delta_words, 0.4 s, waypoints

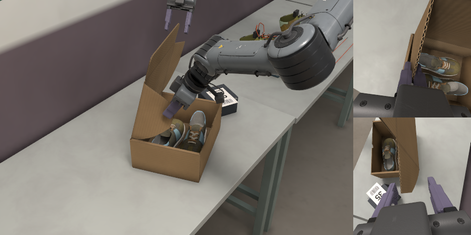R 1 593 1344, -18 80 -58, -97 -6 22, 60. L -21 685 961, -52 84 15, 26 -1 97, 7. Base. Camera 930, 0 59 81, 100 0 0

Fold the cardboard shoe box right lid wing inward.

R right 4 down 2 away 20 tipaway 1 cw 10 tipright 2 L left 25 up 22 away 8 tipnear 3 tipright 10 close 1 B500500500
